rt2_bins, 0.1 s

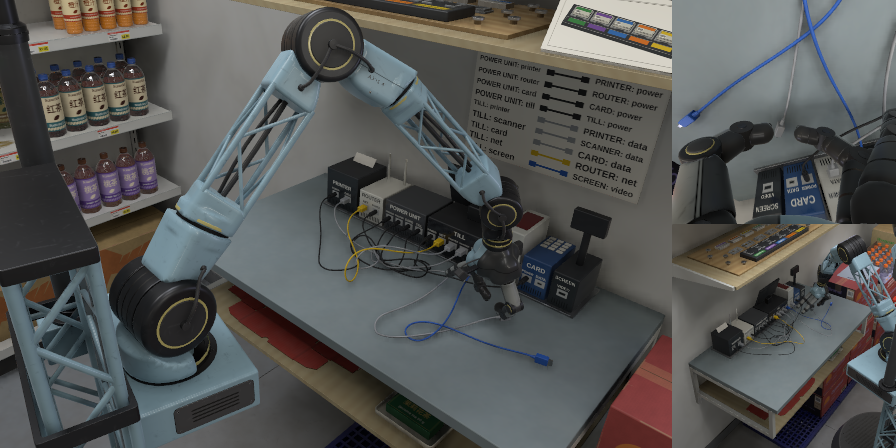R 750 -106 55, 18 5 -98, 12 99 7, 24, tips 0 -25 158, 30 124 157, 0 23 160, -30 123 159. Base. Camera -126 -818 851, 47 73 -49, 85 -53 2

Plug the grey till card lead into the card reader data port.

0 128 128 126 127 127 128 213 128 128 128 128 128 128 128 128 128 128 128 128 128 128 128
